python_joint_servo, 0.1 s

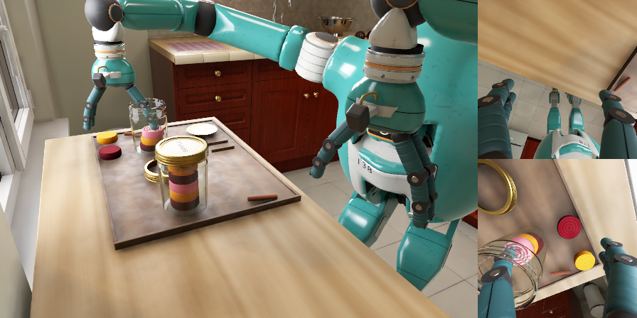R joints 114 95 -81 84 104 -94 61, 520 -469 81, -1 0 -100, 70 -72 0, 126, tips 0 -76 145, 12 74 147, -12 74 146. L joints 127 59 -70 105 -71 98 -13, 462 92 130, 0 0 -100, 0 -100 0, 126, tips 0 75 145, 12 -74 147, -12 -74 147. Torso joints 371. Base. Camera 857 243 363, -64 -63 -45, -71 71 2
right.servo_j([1.998, 1.664, -1.406, 1.462, 1.810, -1.638, 1.058])
right.gripper.move(0.126)
right.move_thumb(0.000, -0.076, 0.145)
right.move_index(0.012, 0.074, 0.147)
right.move_middle(-0.012, 0.074, 0.146)
left.servo_j([2.215, 1.028, -1.227, 1.831, -1.237, 1.716, -0.234])
left.gripper.move(0.126)
left.move_thumb(0.000, 0.075, 0.145)
left.move_index(0.012, -0.074, 0.147)
left.move_middle(-0.012, -0.074, 0.147)
torso.move(0.371)
base.move(0.000, 0.000, 0.000)

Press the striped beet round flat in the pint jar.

right.servo_j([1.997, 1.666, -1.406, 1.464, 1.806, -1.634, 1.057])
right.move_thumb(0.000, -0.075, 0.146)
